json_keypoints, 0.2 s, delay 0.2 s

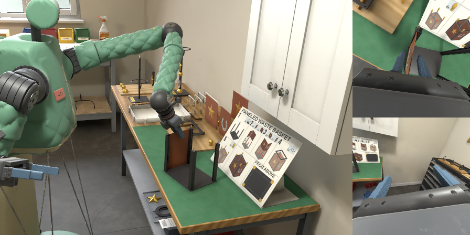R 346 -628 340, 100 3 -7, 6 -91 42, 110. L 652 51 174, 40 35 -85, 66 -75 0, 33. Camera 726 -1423 846, -6 93 -37, 100 8 5
{"right": {"points": [226.6, -632.0, 348.8, 342.5, -569.6, 312.9, 350.0, -687.3, 367.6]}, "left": {"points": [604.1, 8.3, 275.9, 669.2, 31.1, 174.3, 634.3, 70.7, 174.5]}}

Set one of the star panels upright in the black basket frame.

{"right": {"points": [226.5, -631.9, 349.0, 342.4, -569.5, 312.9, 349.9, -687.1, 367.8]}, "left": {"points": [606.5, 13.6, 299.6, 671.2, 37.7, 198.0, 635.5, 76.6, 198.2]}}
